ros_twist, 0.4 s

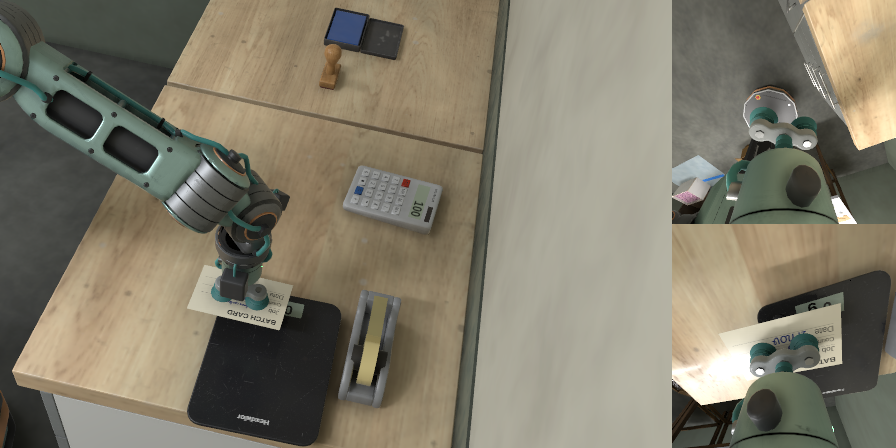R 587 -512 923, -1 0 -100, 70 -72 -1, 0. L 529 -6 1137, 0 0 -100, 0 -100 0, 40. Camera 264 -1049 1826, 43 49 -76, 83 -55 11

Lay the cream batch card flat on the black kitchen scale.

right_twist: {linear: {x: -0.008, y: -0.180, z: -0.050}, angular: {x: -0.01, y: 0.00, z: 0.06}}
right_gripper: {position: 0.000}
left_twist: {linear: {x: 0.000, y: 0.000, z: 0.000}, angular: {x: 0.00, y: 0.00, z: 0.00}}
left_gripper: {position: 0.040}
